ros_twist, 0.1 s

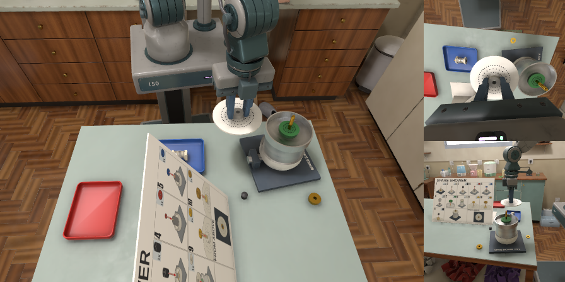R 494 122 186, 1 0 -100, -3 100 0, 25. Base. Camera 892 -24 627, -59 13 -80, 20 98 1

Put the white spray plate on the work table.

twist: {linear: {x: -0.055, y: -0.205, z: -0.106}, angular: {x: 0.00, y: 0.00, z: 0.00}}
gripper: {position: 0.020}
cmd_vel: {linear: {x: 0.000, y: 0.000}, angular: {z: 0.00}}
